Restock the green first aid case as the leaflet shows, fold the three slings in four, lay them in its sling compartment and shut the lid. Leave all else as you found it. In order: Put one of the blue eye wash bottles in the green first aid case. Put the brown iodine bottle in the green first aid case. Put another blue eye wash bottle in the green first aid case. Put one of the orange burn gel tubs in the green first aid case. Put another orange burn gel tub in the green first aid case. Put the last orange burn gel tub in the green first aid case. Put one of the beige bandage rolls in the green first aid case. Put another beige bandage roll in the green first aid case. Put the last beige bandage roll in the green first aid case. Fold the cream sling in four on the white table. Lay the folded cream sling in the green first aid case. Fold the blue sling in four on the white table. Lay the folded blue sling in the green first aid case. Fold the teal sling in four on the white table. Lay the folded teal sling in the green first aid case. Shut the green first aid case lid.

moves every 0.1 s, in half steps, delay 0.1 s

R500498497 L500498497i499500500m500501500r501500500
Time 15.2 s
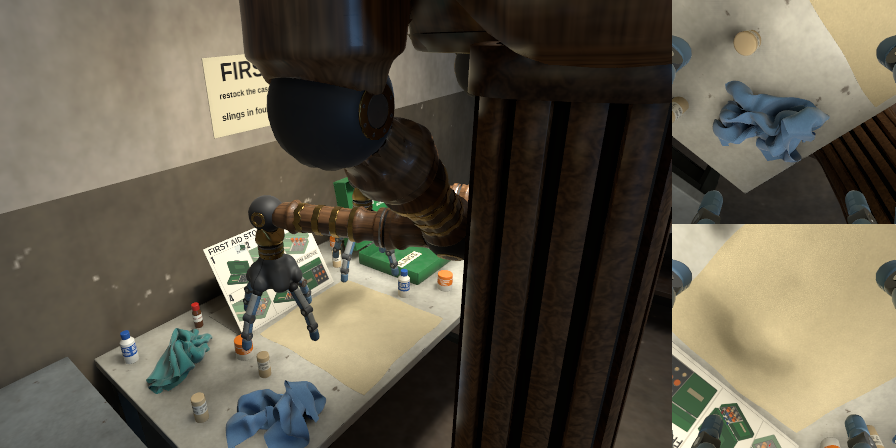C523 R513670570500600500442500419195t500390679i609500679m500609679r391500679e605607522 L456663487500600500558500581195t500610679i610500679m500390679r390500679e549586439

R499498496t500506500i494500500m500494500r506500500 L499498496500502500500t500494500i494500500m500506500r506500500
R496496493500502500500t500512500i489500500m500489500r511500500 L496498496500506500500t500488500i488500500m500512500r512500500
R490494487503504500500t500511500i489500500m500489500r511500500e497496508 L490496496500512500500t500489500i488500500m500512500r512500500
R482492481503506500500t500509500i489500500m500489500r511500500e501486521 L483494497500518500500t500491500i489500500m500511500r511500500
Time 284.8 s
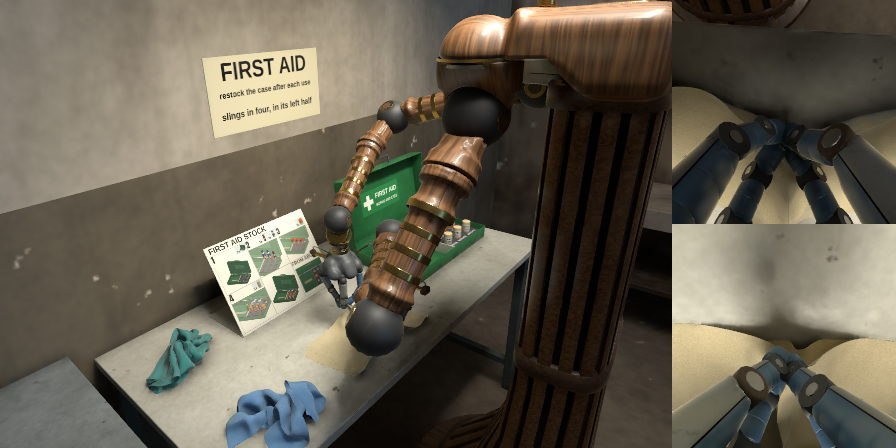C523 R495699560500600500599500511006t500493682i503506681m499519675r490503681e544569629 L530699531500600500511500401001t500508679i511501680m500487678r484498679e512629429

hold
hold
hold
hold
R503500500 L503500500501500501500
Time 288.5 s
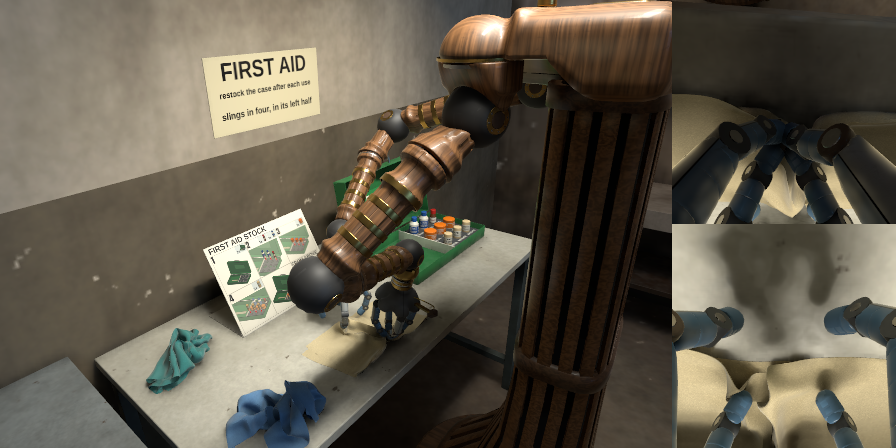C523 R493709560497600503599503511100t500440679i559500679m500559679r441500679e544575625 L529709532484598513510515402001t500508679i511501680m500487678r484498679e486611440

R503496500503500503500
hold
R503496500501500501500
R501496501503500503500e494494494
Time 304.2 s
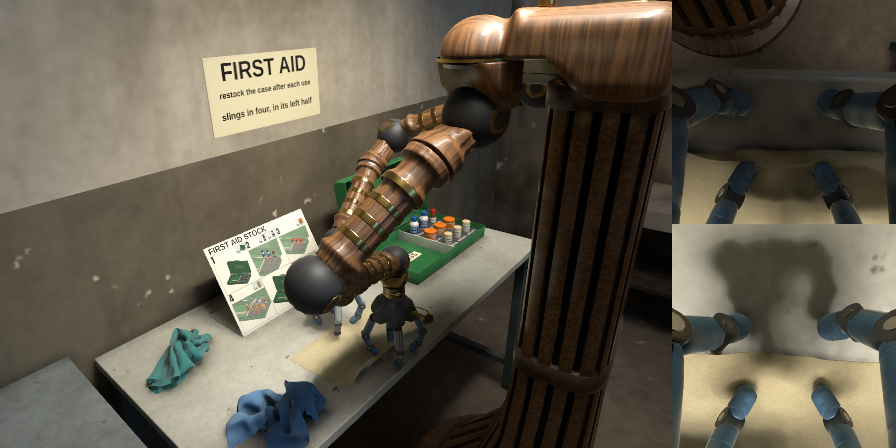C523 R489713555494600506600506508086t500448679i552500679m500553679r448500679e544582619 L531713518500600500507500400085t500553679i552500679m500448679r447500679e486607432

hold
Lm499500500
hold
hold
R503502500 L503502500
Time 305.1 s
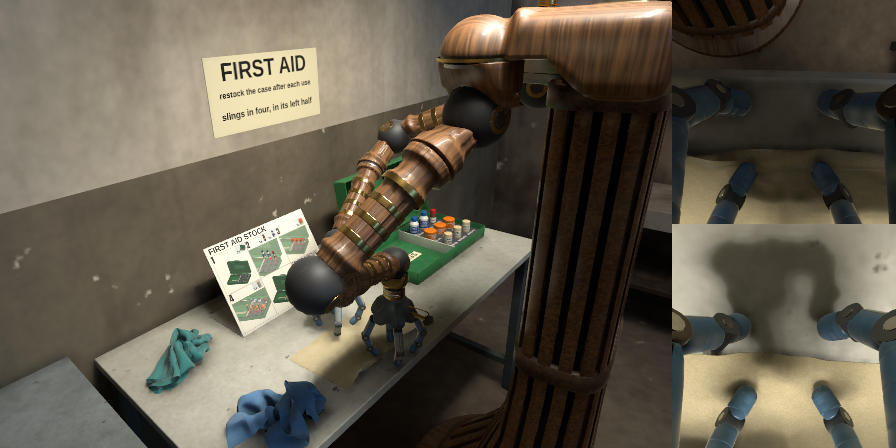C523 R489713554494600506600506508085t500448679i552500679m501552679r448499678e544583619 L531714518500600500507500400085t500553679i552500679m499448679r448500679e486607432

Rm499500500r499501501 L503502500
L503502500
R501504501 L503502500r500499500
L503504500m501499501
Rm498500500r498501501
Lr499499500
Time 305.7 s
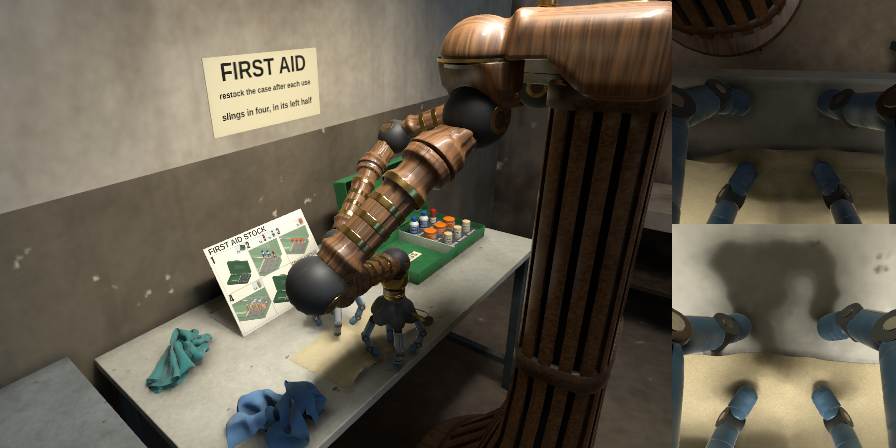C523 R489713554494600505600506508085t500448679i552500679m501552679r449500679e544583619 L530714518500600500507500400085t500553679i552500679m500448678r448500679e486607432

R504504501
hold
Rm499500501
hold
Rt500503500i498500500m499499501r501500501 Lt500497500i498500500m501501501r502500500
Rt500506499i495500500m500495500r504500500 L501504501t500494499i495500500m501504500r504500500
R506506500t500506500r505500500 L500504503t500494499
R507504499t500505500i495500500m500495500r505500500 L500504503t500495500i496500500m500504500r504500500
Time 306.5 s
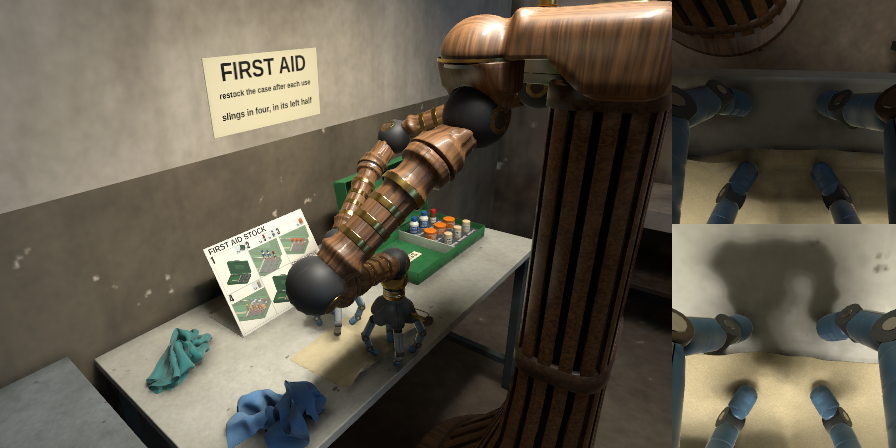C523 R489713554494600505600506508081t500450679i550500679m500551679r449500679e544583619 L530714518500600501507501400081t500550679i550500679m500449679r449500679e486607432

R507504499t500504500i495500500m500496500r504501500 L499504501t500496500i496500500m500504500r504500500
R506504497t500505500i495500500m499496500r504501500 L499504501t500496500i496500500r504500500
Rt500505500i495500500m499496500r504501500 L499504501t500496500i496500500m500504500r504500500
R507504499t500505500i495500500m499496501r504501501 L499504501t500496500i496500500r504500500
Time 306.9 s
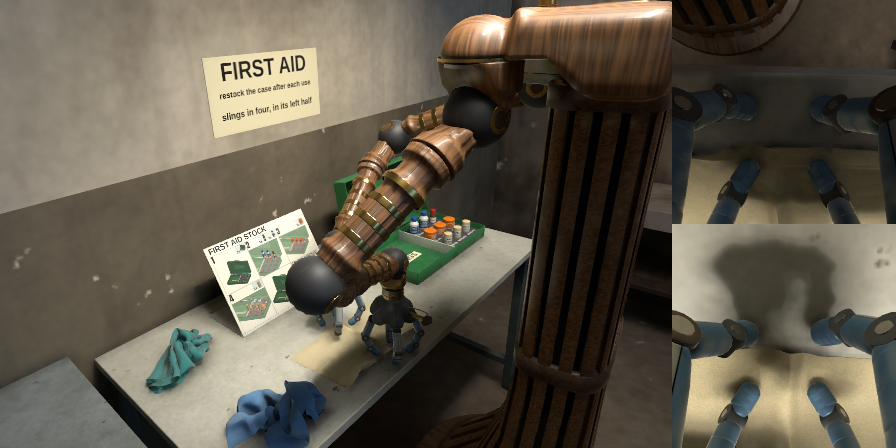C523 R489714554494600505600506508069t500457679i544500679m501545678r455499678e544583619 L530714519500600500507500400071t500544678i546500679m501453678r453500678e486607432

Rt500505500i495500500m499497501 L497504503t500496500i496500500m499503500r504500500
R507504499t500505500i495500500m499497501r503501501 L499506504t500496500i496500500m499503501r504500500
Rt500505500i495500500m499496500r504501500 L499506504t500496500i496500500m499503501r504500500
R507504499t500505500i495500500m499496500r504501500 L497504503t500496500i496500500m499503501
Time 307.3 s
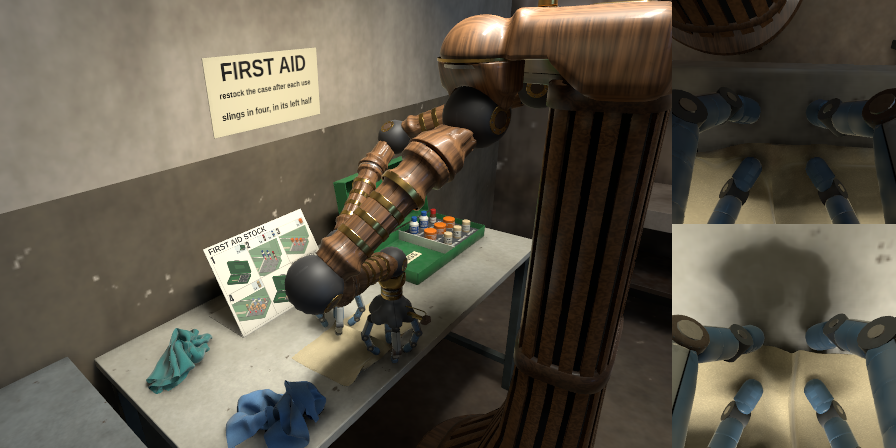C523 R490714553494600506600506508057t500463679i539500679m501540679r459499678e544583619 L529714519500600500507500400063t500540678i541500678m501457678r457501678e485607433

R506504497t500505500i495500500m499496500r504501500 L497506503t500496501i496500501m499503501r504499501
R506504497t500505500i495500500m499496501r503501501 L497506503t500496501i496500501m498503501r504499501
Rt500505500i495500500m499497501r503501501 L497506503t500496500i495500500m498503500r504499500
R507504499t500505500i495500500m499497501r503501501 L496506504t500494500i494500500m498504501r506499500
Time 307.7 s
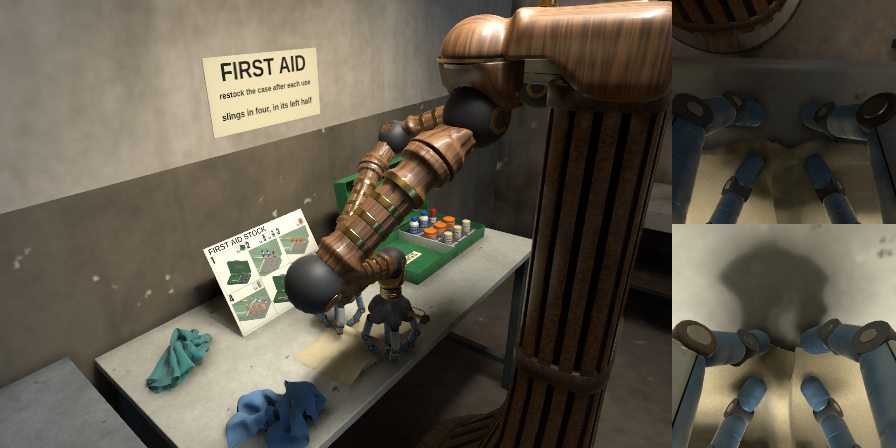C523 R491714552494600506600506508046t500469679i533500679m501535678r464499678e544584619 L529714520500600500507500400055t500535679i537500679m502461679r460501679e485607433

R507504499t500505500i495500500m499496501r504501501 Lt500494500i494500500m499504501r506499500
R507504499t500505500i495500500m499496501r504501501 L497506503t500495500i495500500m499504501
R507504499t500505500i495500500m499496501r504501501 L496506501t500494500i494500500m499505500r505499500
R506504497t500505500i495500500m499495500r504501500 L496506501t500495500i494500500m498505500r506499500
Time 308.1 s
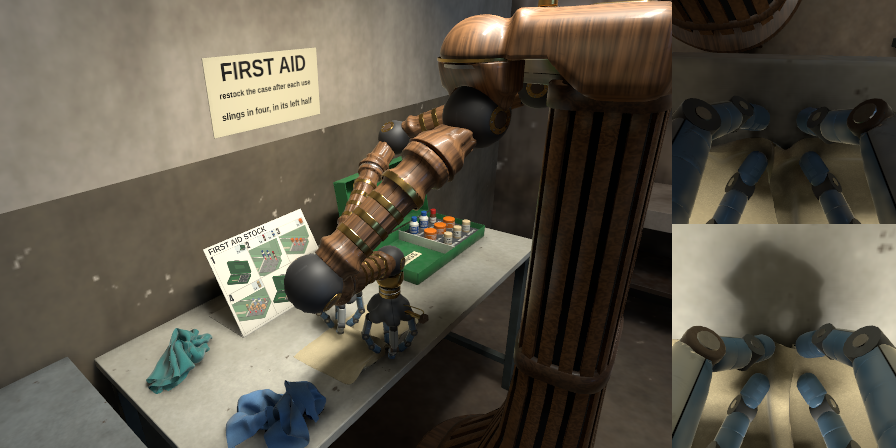C523 R492714552494600506600506508034t500476679i527500679m501530679r469499679e544584619 L528714521500600500507500400043t500528679i531500679m502466679r466501679e485607434

R506506497t500505500i494500500m499495500r504501500 L497506503t500495500i494500500m498504500
R507506499t500505499i494500499m499495500r504501500 L497506503t500495500i494500500m498504501r505500500
R507504499t500505500i493500499r503501501 L497506503t500495500i494499500m499504501r505500500
Rt500505500i494500500m499496501r503502501 Lt500495500i494499500m499504501r505499500
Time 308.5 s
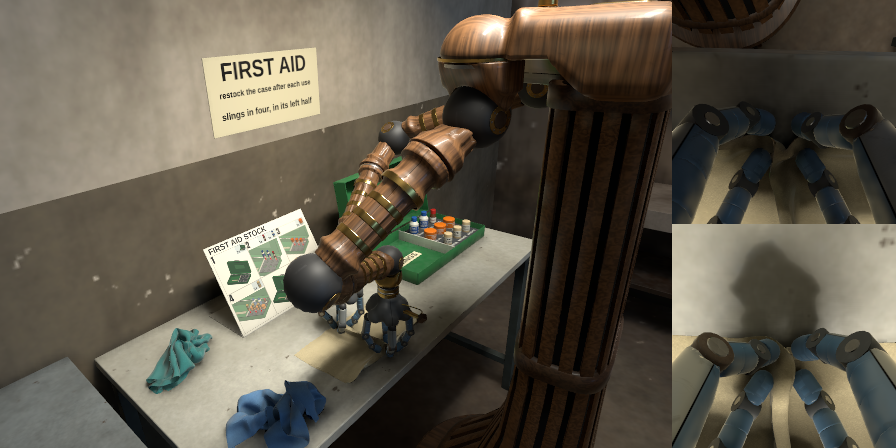C523 R492714551494600506600506508022t500482679i522500679m501523678r475498678e544584619 L527714521500600500507500400031t500522679i524501679m501471678r471501679e485607434

R506504497t500505500i494500500m499496501r503502501 L499506501t500495500i494499500m498505500r506499500
R507506499t500506499i493500499m499496500r504502500 L497506503t500495500i494500500m498505500r506499500
R506506497t500506499i492500498m499495500r505501500 L497506503t500495500i494500500m498505500r506499500
R506506497t500506499i492500498m499495500r505501500 Lt500495500i494500500m498504501r506499500
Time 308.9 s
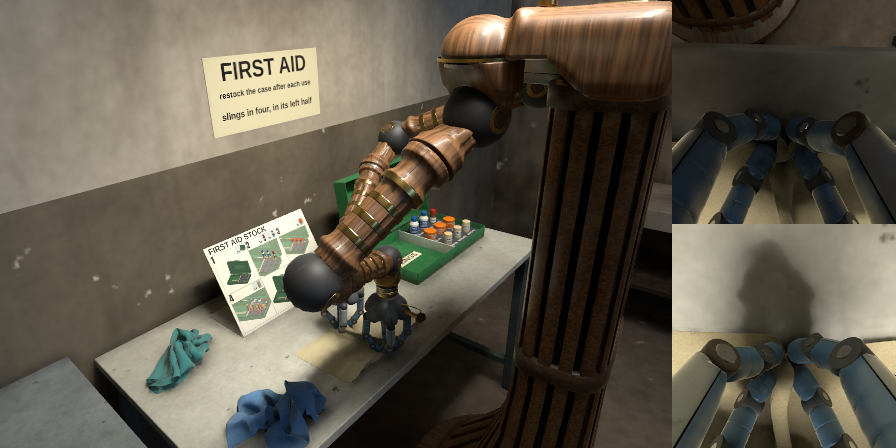C523 R493714551494600506600506508013t500486679i517500680m501519679r479499679e544584618 L526714522500600500507500400019t500516679i517500679m502477679r477501679e484607435

R507506499t500506499i497500498m499495500 L497506503t500495500i494500500m499505501r506499500
R509506497t500502499m499495500r505501500 L497506503t500495500i493499499m499505500r506499499
R509506497i497499498m499494500r506501500 L497506503t500494499i492499499m499506499r507499499
Rm499494500 Lt500493499i495499499m499502499r507499499
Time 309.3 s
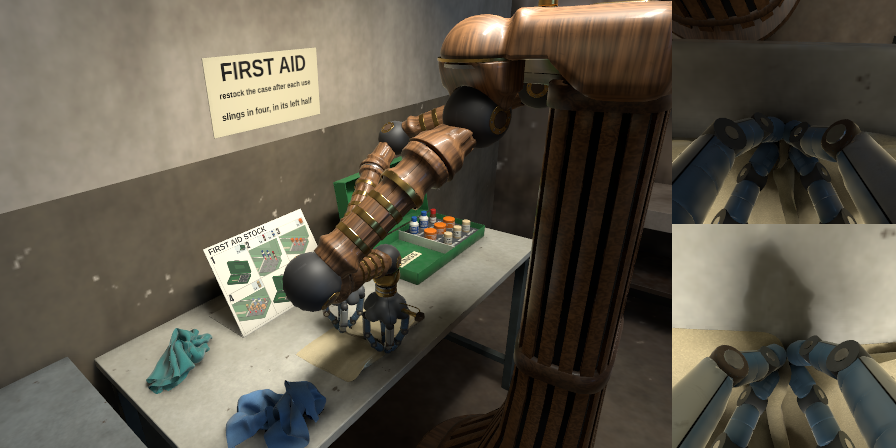C523 R494714550493600506599506508006t500489680i516501680m501515679r482498679e544584618 L526714523500600500507500400010t500511680i513501680m501481680r481501680e484607435

Rt500506497i492499496m498494497r505502497 Lt500496499i497499498r508500499
R504506501t500516492i479500488m498482488r518503489 L497508500t500497498i496499497m499501499r504500498
Rt500524486i468500479m498471479r529503480 L499506501t500489493i482499490m499514493r515500491
R504504501t500526483i465500475m498467475r531503477 Lt500480488i469500482m499526485r526500483
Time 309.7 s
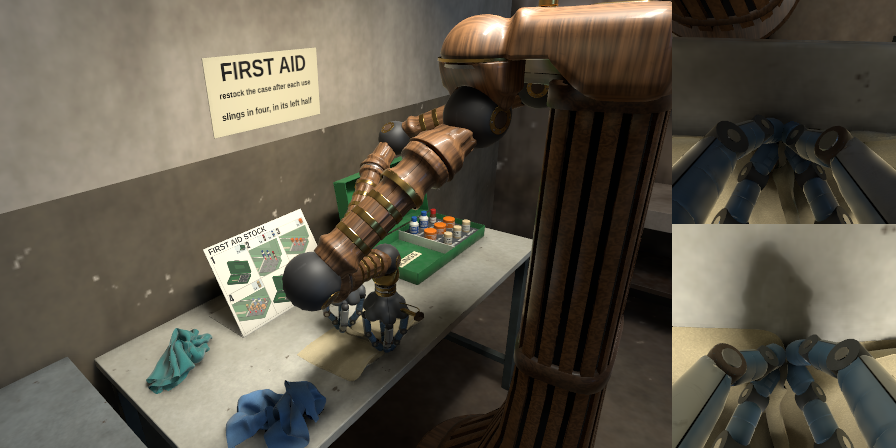C523 R494714550493600506599506508003t500489680i515500680m502512679r486497678e544584618 L525714523500600500507500400007t500509681i513500681m501482679r485500680e484606435

Lt500474482i461501472m499533477r535501475
Rm498468476r529502479 Lt500475483
Lm498529479
Lm498529480
hold
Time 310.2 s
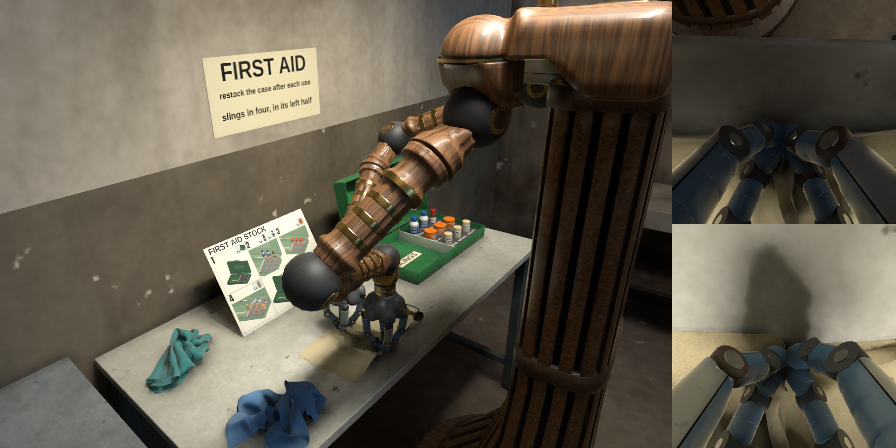C523 R494714550493600506599506508001t500491679i514502679m502511678r489498677e544584618 L525714523500600500507500400000t500507679i510498680m502488677r487500679e484606435

Li463502472
R504500501 L503504500
R504498501 L503500500
R504492501499502499500 L503494500501500501500
R504484501497502497500i467498476 L506488500503500503500
R501478501497500497500 L506480500503500503500
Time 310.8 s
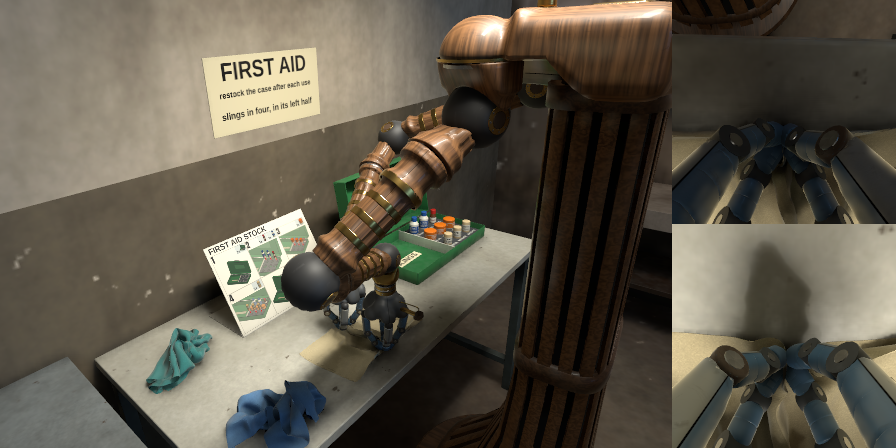C523 R494713550494600505600505507001t500491679i513502679m502511678r489498677e544584619 L525713523499600501507501400000t500507679i510498680m502488677r488500678e484606435

R501474501497500497500 L504474499503500503500
R501472501497500494500 L504474499503500503500
R501474501 L504476499501500504500
R501478501497500497500 L503476500501500504500
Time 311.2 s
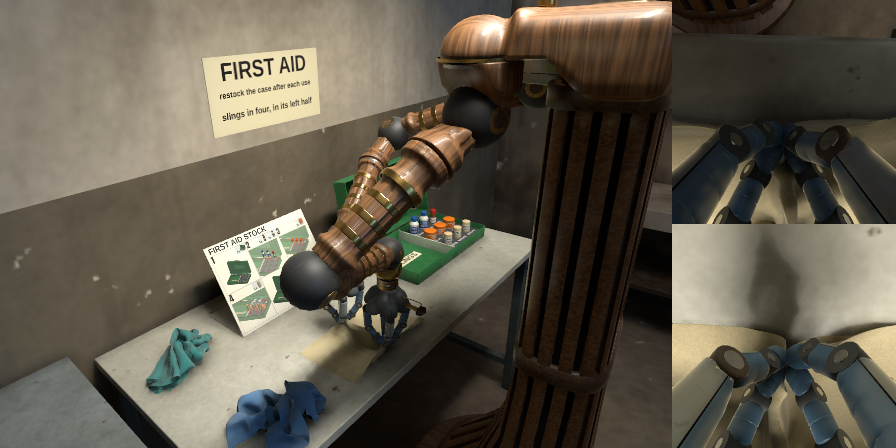C523 R494707550497600503600503507001t500491679i513502679m502511678r489498677e544581621 L525707523497600503507503400000t500507679i510498680m502488677r488500678e483605433

R501480501497500497500 L503480500503500503500
R501484501 L503486500503500503500
R501490501499500499500 L503492500
L503496500
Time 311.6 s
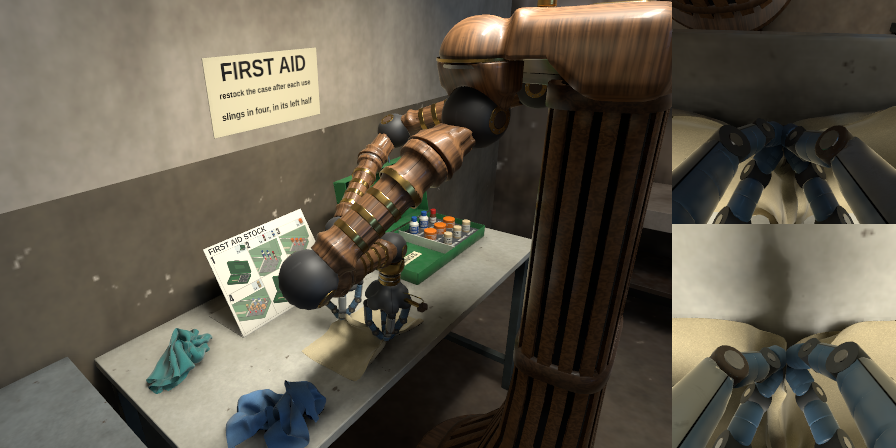C523 R494703550499600502600501507001t500491679i513502679m502511678r489498677e544579623 L525704522495600504507505400000t500507679i510498680m502488677r488500678e483603432

hold
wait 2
R503498500
R503492500e496490496 L503492500
R503478500e496478496 L503480500e499480501
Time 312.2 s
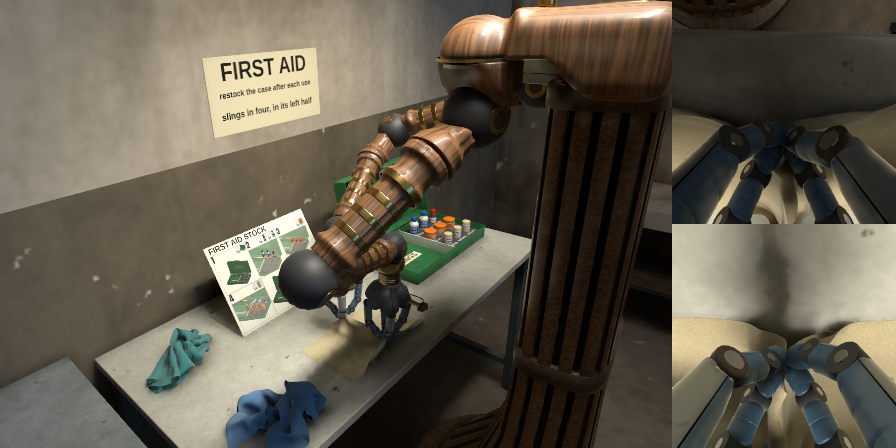C523 R494703550499600502600501507001t500491679i513502679m502511678r489498677e544579623 L525703522495600504507505400000t500507679i510498680m502488677r488500678e483603432

R503464500e499468499 L503466500e499466501
R503454500e500460500 L503454500e497458500
R503448500e499456501 L503448500e497456500
R503454500e500460500 L503454500e497458500
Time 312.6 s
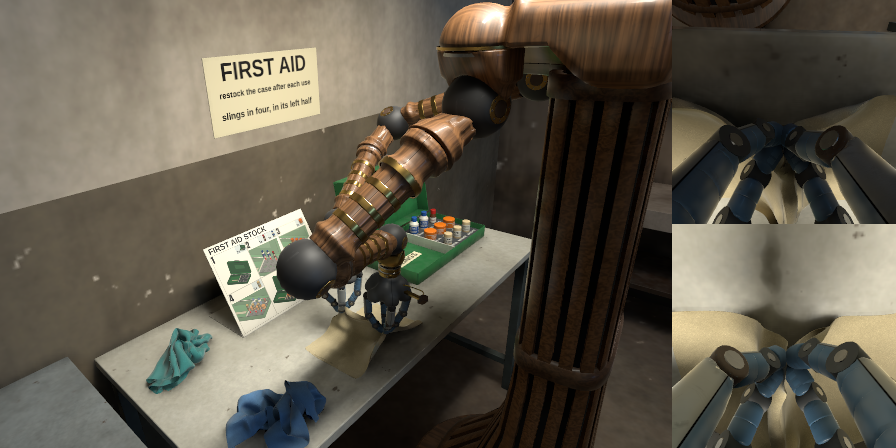C523 R494697550499600502600501507001t500491679i513502679m502511678r489498677e544571624 L525698522495600504507505400000t500507679i510498680m502488677r488500678e483597431

R503460500e500464497 L503460500e499460501
R503462500e500464497 L503462500e500460500
R503462500e500464497 L503462500e500460500
R503460500e500464497 L503460500e499460501
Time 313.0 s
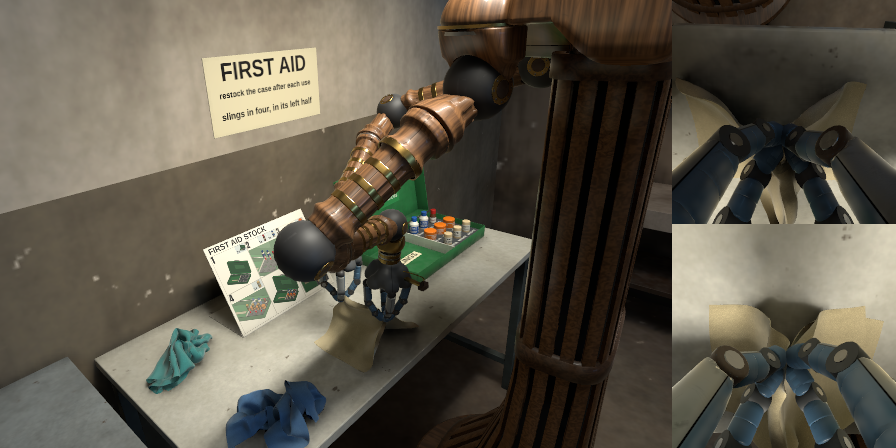C523 R494687550499600502600501507001t500491679i513502679m502511678r489498677e544562624 L525687522495600504507505400000t500507679i510498680m502488677r488500678e483588431

R503458500e499464499 L503460500e499460501
R503460500e500464497 L503462500e499462501
R503464500e500466497 L504464501e500462500
R504468501e500468494 L504468501e501462501
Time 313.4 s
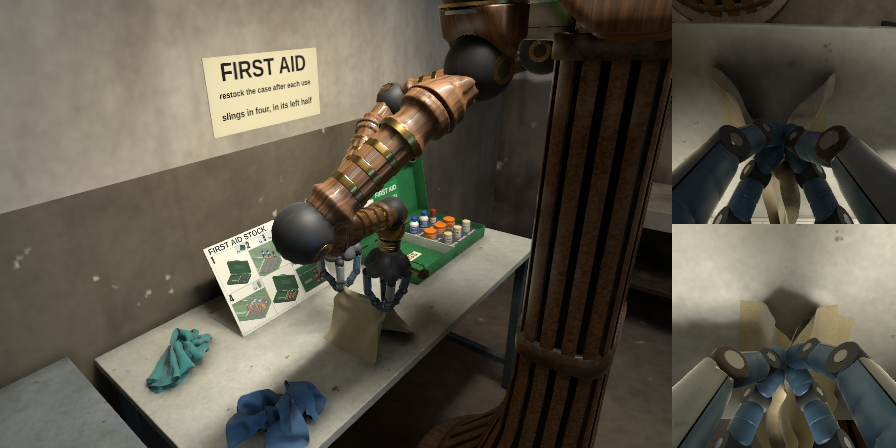C523 R494679550499600502600501507001t500491679i513502679m502511678r489498677e544554624 L525679522495600504507505400000t500507679i510498680m502488677r488500678e483579431

R504478501e500474494 L503478500e501468501
hold
R503498500
hold
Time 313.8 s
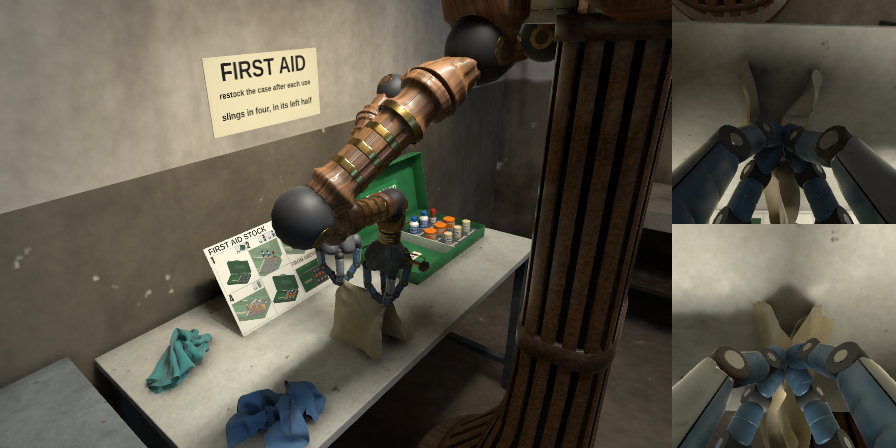C523 R494673550499600502600501507001t500491679i513502679m502511678r489498677e544548623 L525673522495600504507505400000t500507679i510498680m502488677r488500678e483573432

hold
hold
hold
hold
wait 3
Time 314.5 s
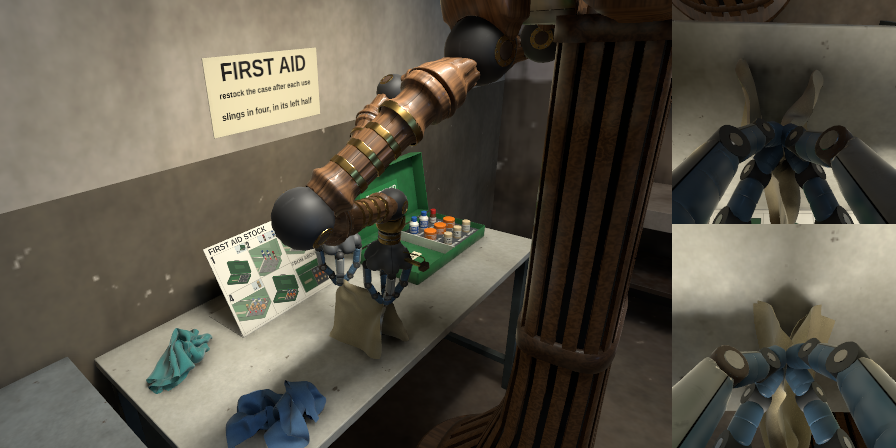C523 R494673550499600502600501507001t500491679i513502679m502511678r489498677e544548623 L525673522495600504507505400000t500507679i510498680m502488677r488500678e483573432

hold
hold
hold
hold
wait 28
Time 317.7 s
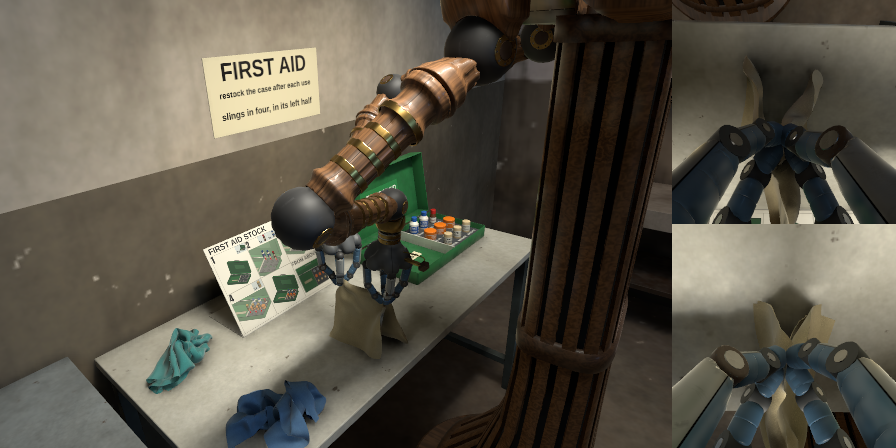C523 R494673550499600502600501507001t500491679i513502679m502511678r489498677e544548623 L525673522495600504507505400000t500507679i510498680m502488677r488500678e483573432

hold
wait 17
R503490500 L503492500
R503482503 L503482503
R503466506499500499500 L503466506
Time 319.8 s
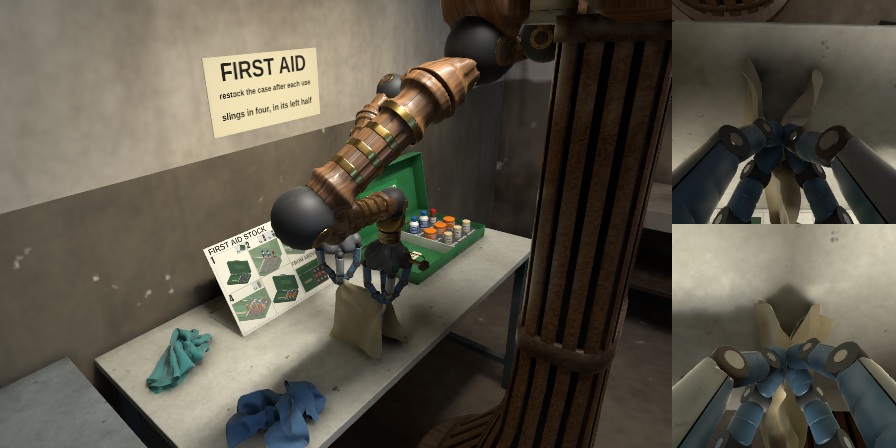C523 R494672550499600502600501507001t500491679i513502679m502511678r489498677e544548623 L525672522495600504507505400000t500507679i510498680m502488677r488500678e483573432

R504452510497502497500 L504454507500502500500
R506446520497504497500 L506448511500504500500
R511448528496506496500 L506448517499508501500
R518454541494512497500e524470550 L508454526500514500500
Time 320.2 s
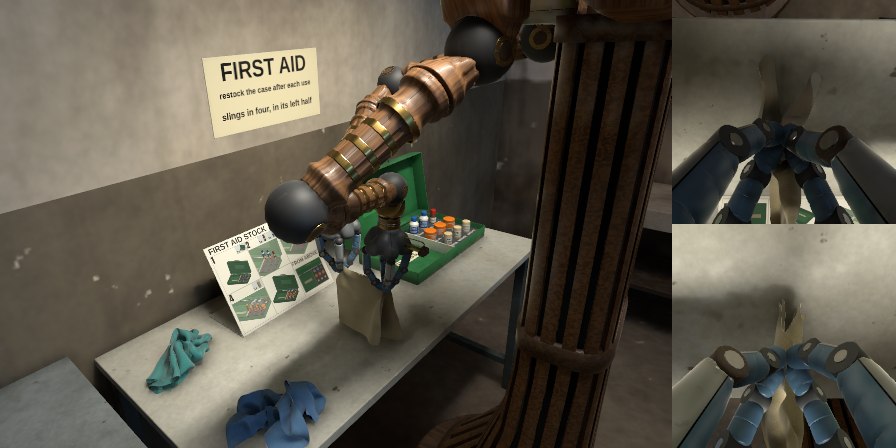C523 R494662553501600500600499505001t500491679i513502679m502511678r489498677e545543629 L526662525495600505505505400000t500507679i510498680m502488677r488500678e481570432

R526464555494518497500 L510462535500518500500
R532468561496522496500 L510468538500520500500
R532470561496522496500 L511472540500522500500
R535478561497522497500e543486553 L510478541500522500500
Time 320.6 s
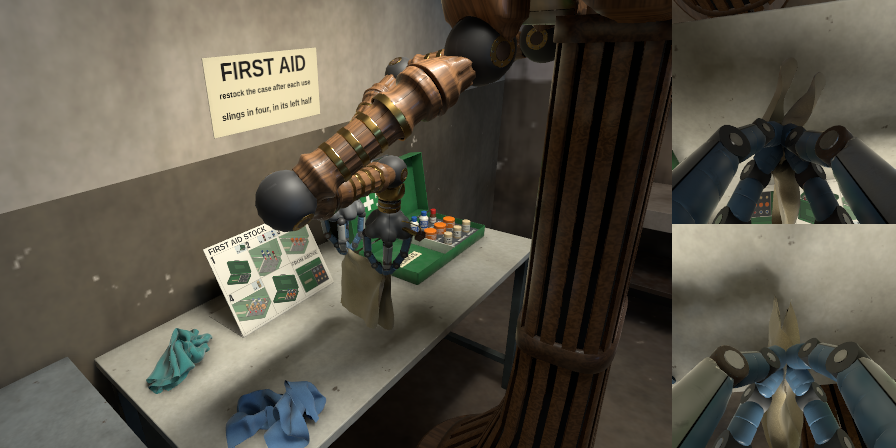C523 R499654565503600496600497491001t500491679i513502679m502511678r489498677e552537642 L527654532496600505490505401000t500507679i510498680m502488677r488500678e476568441

R536484562499524496500e545484551 L505484542500524500500
R538488564500526497500e548488548 L505488542500526500500
R539492565500526500500e552492547 L505492545501526501500
R541494564500526500500 L505494548501526501500
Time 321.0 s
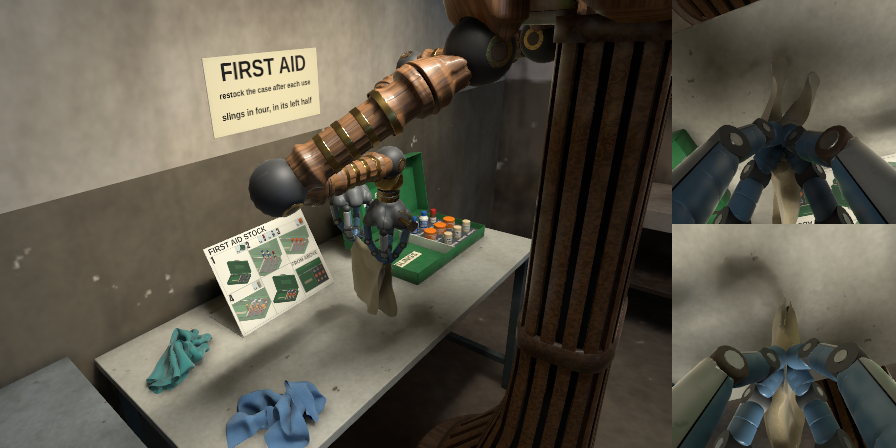C523 R506651578503600494597495474001t500491679i513502679m502511678r489498677e563534654 L527651540497600506474505404000t500507679i510498680m502488677r488500678e471566453

R541496564499526499500 L505494548500526500500
R542496563499524499500 L504494550500524500500
R541494561500524500500 L503494548500524500500
R539494560501526499500e555486536 L503494548501526499500
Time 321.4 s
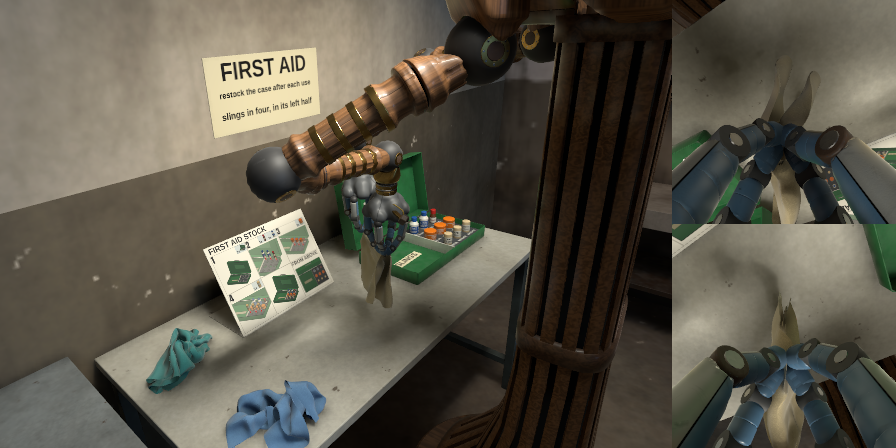C523 R515650594502600493589495454001t500491679i513502679m502511678r489498677e577533665 L528650553498600506453504412000t500507679i510498680m502488677r488500678e467564466

R539494560501526499500 L501494552503526500500
R539496557500524500500 L501496552501524501500
R539498557500524500500 L502498554501524501500
R538498558501522501500 L502498557501524501500
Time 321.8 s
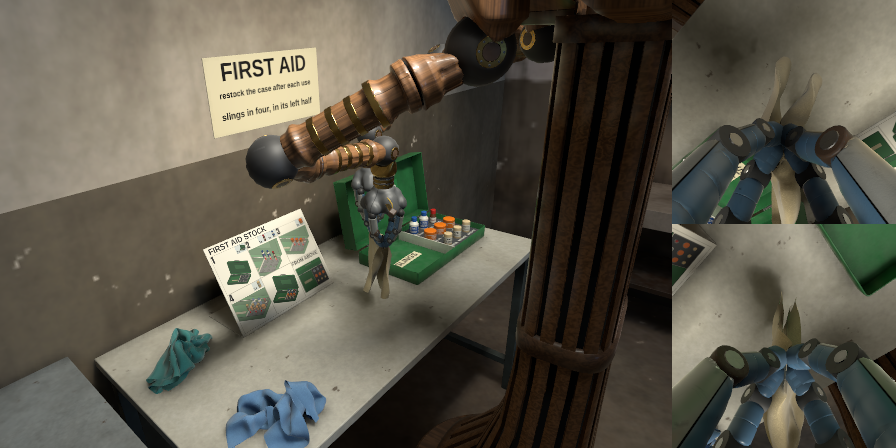C523 R523649607500600493578495437001t500491679i513502679m502511678r489498677e591531673 L527649565499600507437505422000t500507679i510498680m502488677r488500678e465561478

R535498558501522501500e559492523 L501498555501522501500
R535498555500522500500e556490520 L500498557501522501500
R535498555500522500500e556494517 L501498558501522501500
R535500553501524501500e558496516 L501498558501522501500
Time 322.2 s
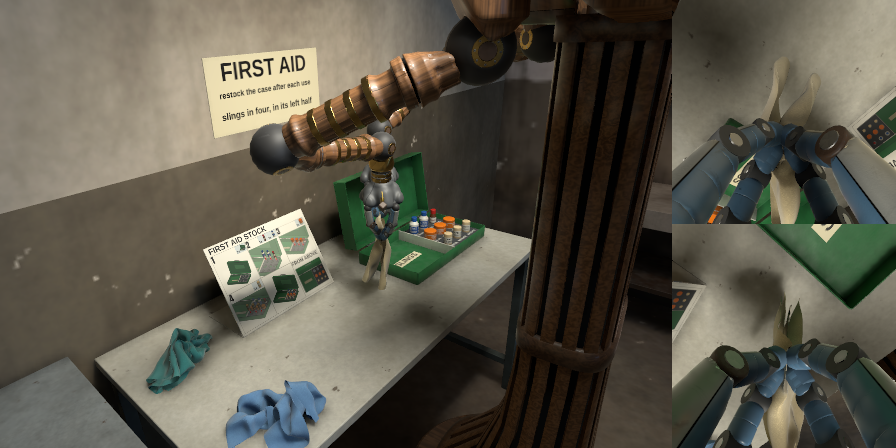C523 R531649621498600493566496425001t500491679i513502679m502511678r489498677e605529679 L527649578499600507424504435000t500506679i510498680m502488677r488500678e465558491

R535500553501524501500e558498513 L502498557501522501500
R535498553501522501500e555498510 L501498558501522501500
R534498551501522501500e554496509 L500498559501522501500
R532498550501522501500e552496507 L501498561501522501500
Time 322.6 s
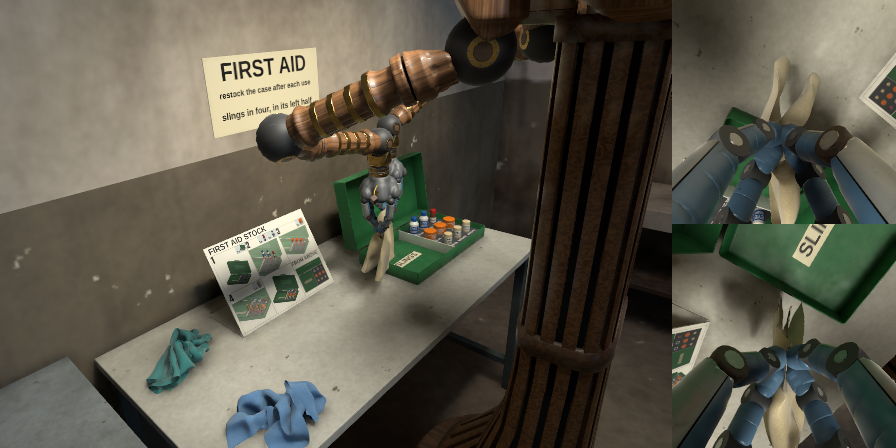C523 R537649632496600494553497415001t500491679i513503679m502511678r489498677e619528682 L527649590499600507415503447000t500506679i510498680m502488677r488500678e467555504

R532498550501520501500e548492506 L501498561503522503500
R531498551501520501500 L501498561503520503500
R527498553501518501500 L502498562503518503500
R524498552503516503500 L502498562503516503500
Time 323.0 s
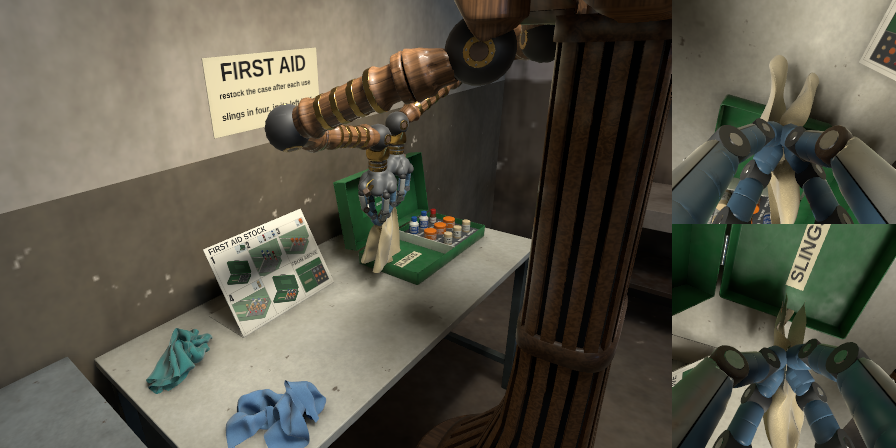C523 R544649646494600495537498407001t500491679i513503679m502511678r489498677e631526684 L527649606499600508407502464000t500506679i510498680m502488677r488500678e470552516

R524498552503516503500 L501498564503516503500
R524498552503516503500 L501498564504516501500e525488554
R524498552503516503500 L502498565504516501500
R522498551501516501500 L502496565503516503500
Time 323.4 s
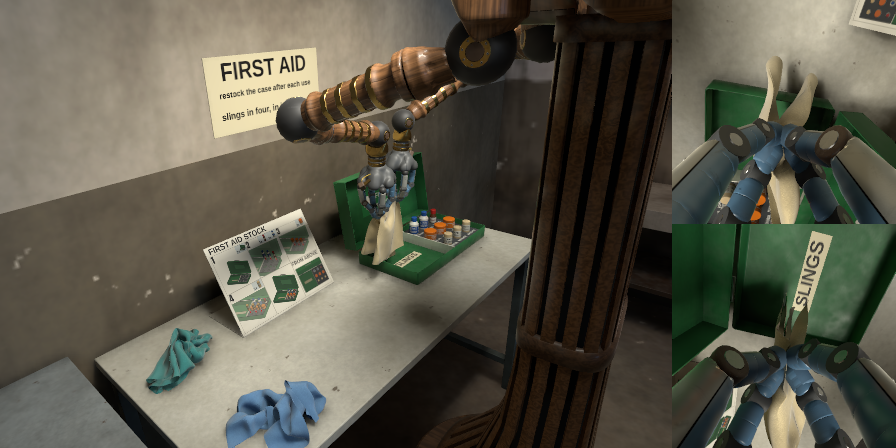C523 R549649659491600498525500403001t500491679i513503679m502511678r489498677e641525684 L527649622498600509403501476000t500506679i510498680m502488677r488500678e475550528

R522498551501516501500e530494499 L502498565503516503500
R521498552503516503500e525498497 L502498565503514503500
R519500554503514503500e525498497 L504500564506512503500
R517500557503510503500 L505500565506510503500
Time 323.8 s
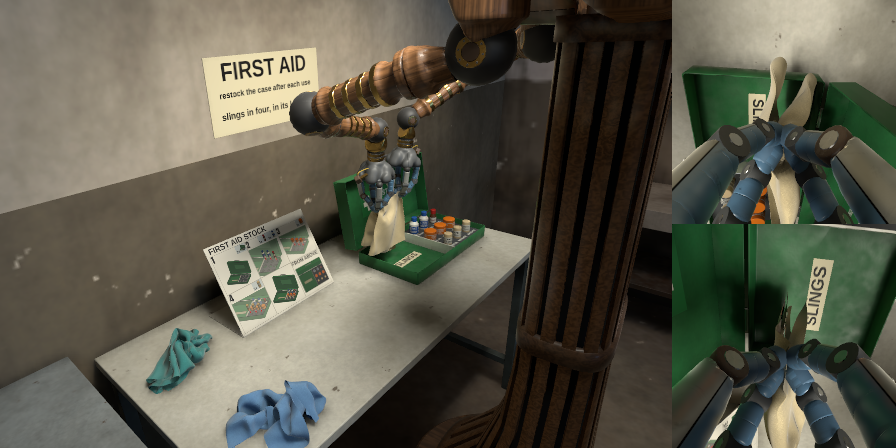C523 R554649671489599500513501401001t500491679i513503679m502511678r489498677e649524684 L527649637498599510401499487000t500506679i510498680m502488677r488500678e482548540

R515500555501508501500 L507502564503508503500
R512502552501506501500 L507502558503506503500
R511502545503506503500 L504502550504504501500
R507500530 L503500531503504500500
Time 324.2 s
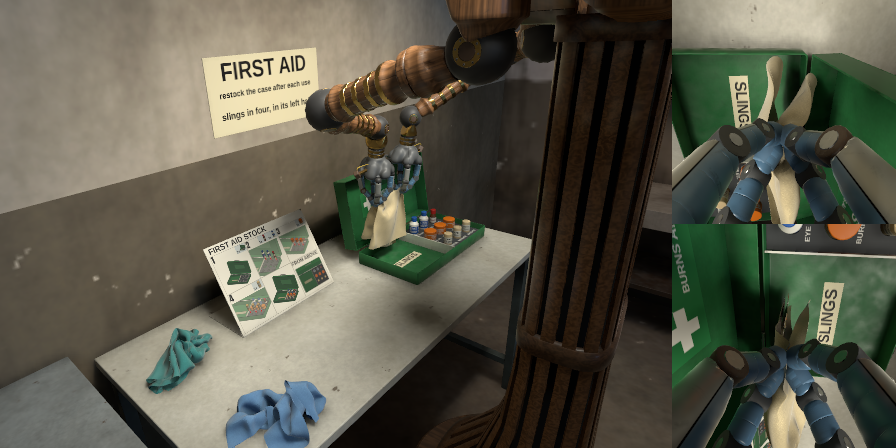C523 R557650684488599501507502400001t500491679i513503679m502511678r489498677e653524683 L528650652497599511400498493000t500506679i510498680m502488677r488500678e491548550

R504498516 L501498516
R503498503 L501498504
R501498499501502499500
L500498497501500501500
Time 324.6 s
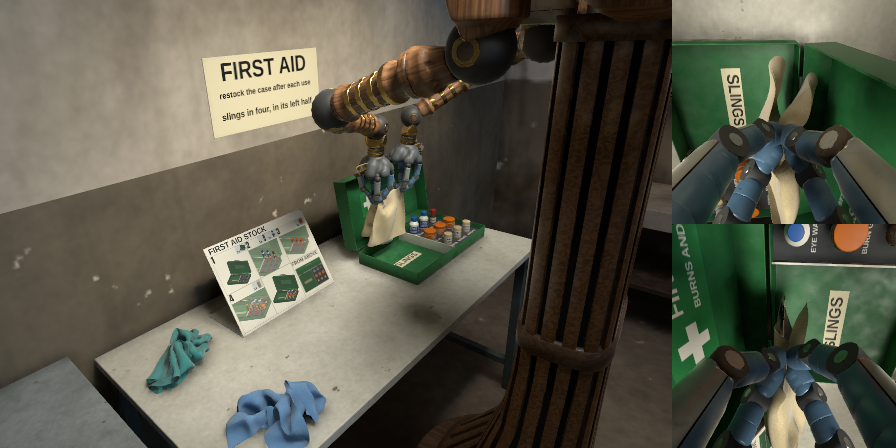C523 R557650688487599502506503400001t500491679i513503679m502511678r489498677e655524683 L528650656498599512400498495000t500506679i510498680m502488677r488500678e495549553

hold
hold
hold
R500496494 L500498494e504494507
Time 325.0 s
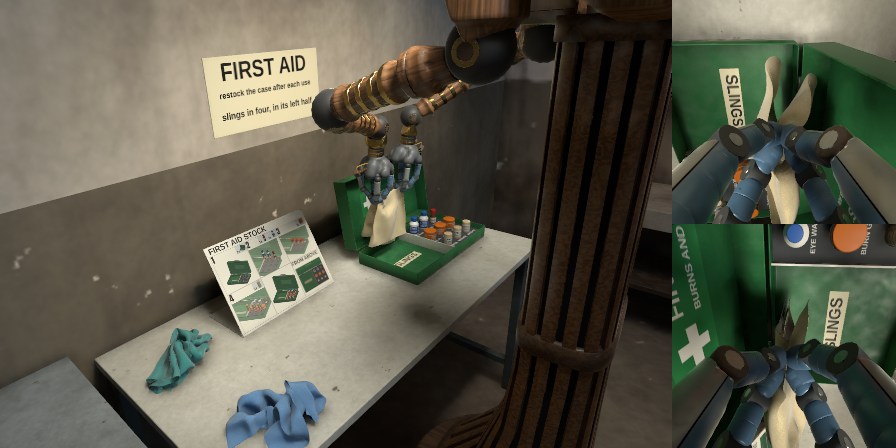C523 R557650688488599502506503400001t500491679i513503679m502511678r489498677e655524683 L528650656497599512400498495000t500506679i510498680m502488677r488500678e495549554

R497496491 L499496490
R499496493 L499496493
hold
hold
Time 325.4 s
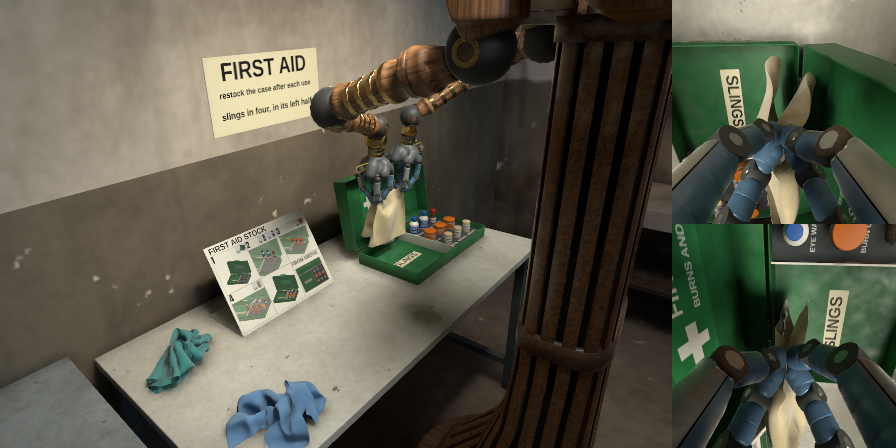C523 R557650688488599502505503400001t500491679i513503679m502511678r489498677e654524683 L528650656497599512400498495000t500506679i510498680m502488677r488500678e494548553

hold
hold
hold
hold
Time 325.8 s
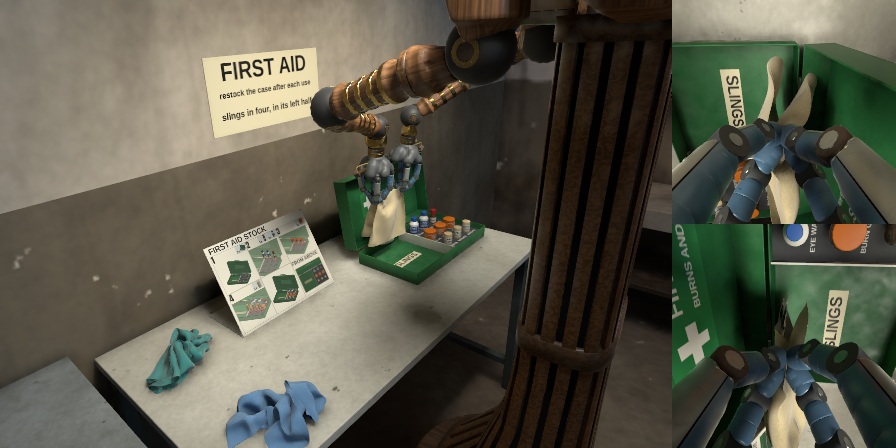C523 R557650688488599502506503400001t500491679i513503679m502511678r489498677e655524683 L528650656497599512400498495000t500506679i510498680m502488677r488500678e494548554

hold
hold
hold
hold
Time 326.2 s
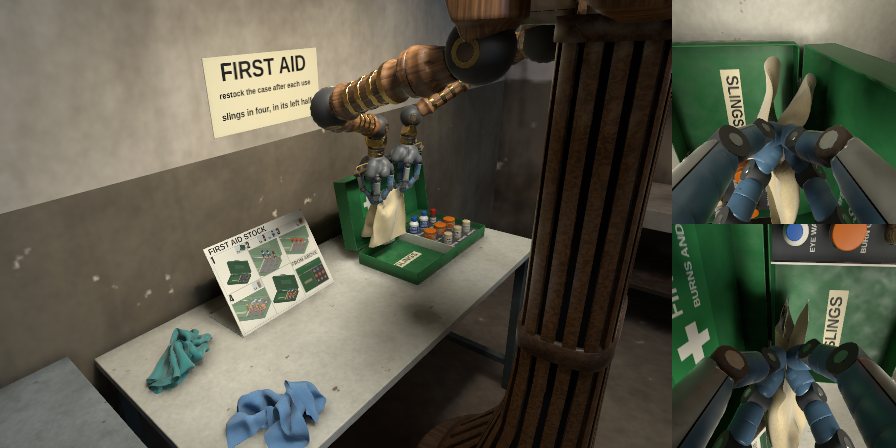C523 R557650688488599502506503400001t500491679i513503679m502511678r489498677e655524683 L528650656497599512400498495000t500506679i510498680m502488677r488500678e494548554

hold
hold
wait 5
R500502497 L500502497
R501508499 L501506499
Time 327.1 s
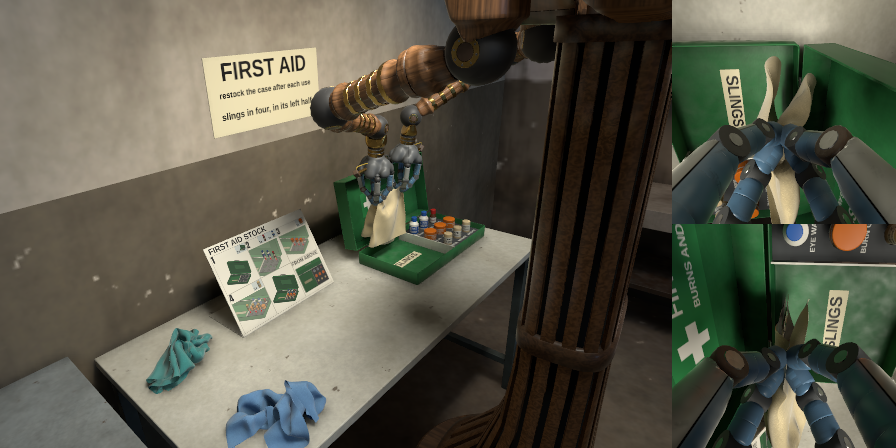C523 R557650688488599502506503400001t500491679i513503679m502511678r489498677e655524683 L528650656497599512400498495000t500506679i510498680m502488677r488500678e494548554

R503516500e489514500 L503516500
R503522503e489514500 L503524500
R503528503 L504530501
R503532503 L504532504
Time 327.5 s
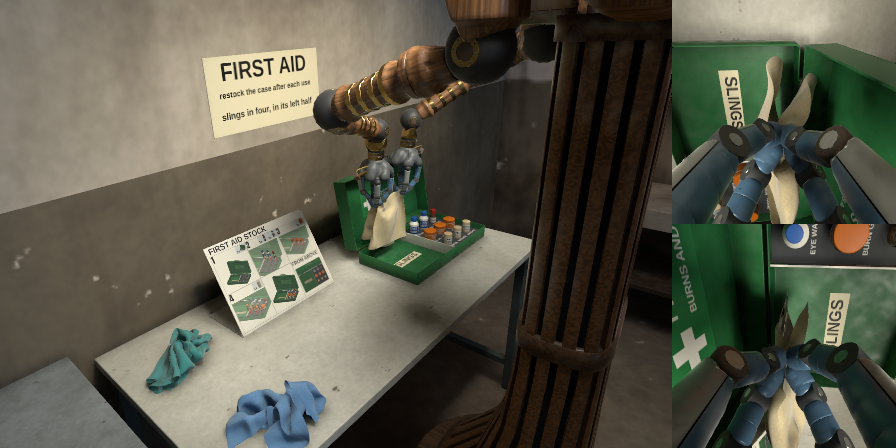C523 R557654689488599502506503400001t500491679i513503679m502511678r489498677e654526683 L528654656497599512400498495000t500506679i510498680m502488677r488500678e496550554

R504534504 L504534504
R504534501 L504534501
R507532499501500501500 L509532497
R511530492 L510530493
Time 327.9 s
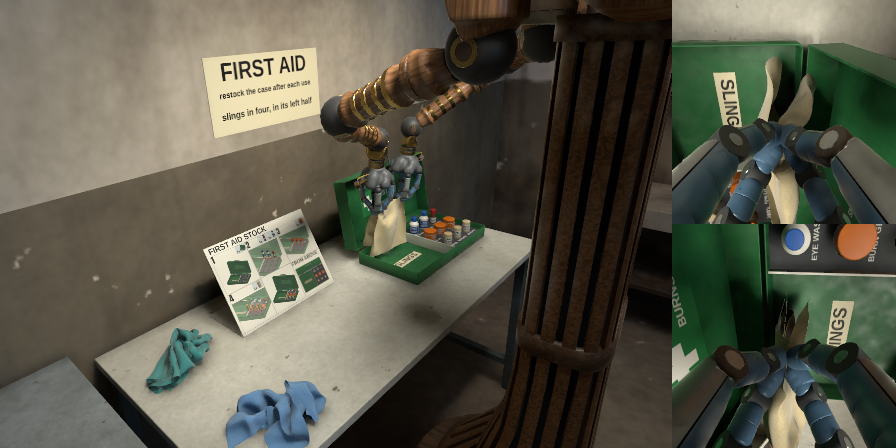C523 R558662690488599502506502400001t500491679i513503679m502511678r489498677e652532682 L529662658497599512400498495000t500506679i510498680m502488677r488500678e501554556

R516526487501500501500 L514528486501500501500
R519524482 L519524482
R520524478501500501500 L521522479503500503500e508510500
R520524478 L521524476e508510500
